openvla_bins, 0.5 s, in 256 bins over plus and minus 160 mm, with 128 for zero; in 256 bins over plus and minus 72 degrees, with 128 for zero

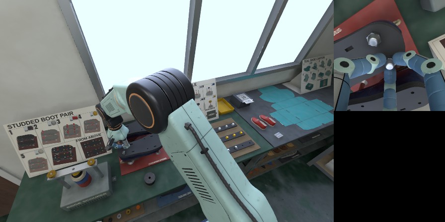R -225 175 719, 0 73 68, -78 -43 46, 12, tips 0 -14 145, 12 7 146, -11 8 145. Base. Camera 767, 0 -73 -68

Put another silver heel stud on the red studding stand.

128 128 128 128 205 200 0 128 128 128 128 128 128 128 128 128 128 128 128
